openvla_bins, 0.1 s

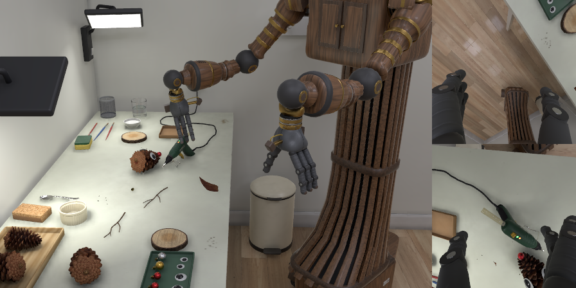R -133 -61 2023, 14 81 57, 21 54 -82, 126, tips 0 -76 145, 23 101 131, 0 74 146, -23 101 131. L 194 88 1324, 1 92 39, -67 -28 68, 126, tips 0 76 145, 23 -74 147, 0 -74 147, -23 -74 147. Camera 860, 0 -92 -39

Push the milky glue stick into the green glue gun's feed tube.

127 127 127 132 155 147 255 128 128 128 128 128 128 128 128 128 128 128 128 128 128 128 128 128 128 255 128 128 128 128 128 128 128 128 128 128 128 128
